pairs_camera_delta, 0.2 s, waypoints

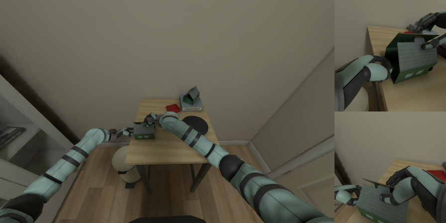R -125 69 639, -71 54 45, -5 -67 74, 27, tips 13 21 104, 18 58 104, 4 62 106. L -191 152 663, 79 53 31, 0 50 -86, 0, tips 28 -65 79, 24 -92 102, 4 -33 54. Base. Camera 572, 1 -74 -67

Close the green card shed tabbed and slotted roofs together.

R: position x=-1 y=+2 z=+1 rotation rx=-0.2 ry=+0.0 rz=+0.0 grip=-1 thumb thumb_x=-1 thumb_y=+0 thumb_z=+0 index index_x=+0 index_y=-1 index_z=+0 middle middle_x=+0 middle_y=-1 middle_z=+0 | L: position x=+0 y=+2 z=+1 rotation rx=-0.8 ry=-0.1 rz=+0.0 thumb thumb_x=+0 thumb_y=+0 thumb_z=+0 index index_x=-4 index_y=+2 index_z=+0 middle middle_x=+0 middle_y=+0 middle_z=+0 | base forward=+0 left=+0 turn_left=+0.0
